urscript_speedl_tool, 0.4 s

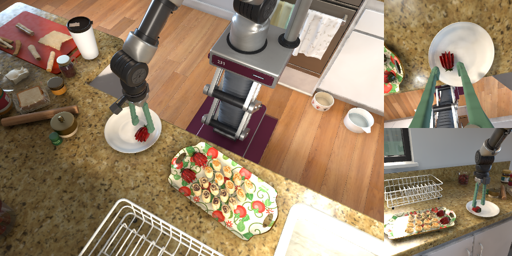R -155 764 511, 0 100 0, -87 0 49, 47. Camera 826, 1 84 55, 100 -1 0

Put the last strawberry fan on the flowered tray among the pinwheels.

speedl(in_tool([0.000, 0.002, 0.072, 0.00, 0.00, 0.03]), a=5)
rq_move(131)
